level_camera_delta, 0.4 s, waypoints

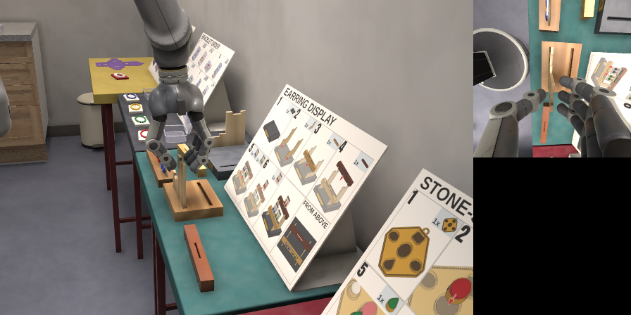R -106 409 961, 8 100 2, 95 -8 31, 22, tips 0 -24 176, 30 22 178, 0 21 178, -30 22 178. Base. Camera 1338, 1 38 92, 100 -4 0

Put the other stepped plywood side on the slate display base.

R500513500500500500501t500500500i500500500m500499500r500499500 B500500500
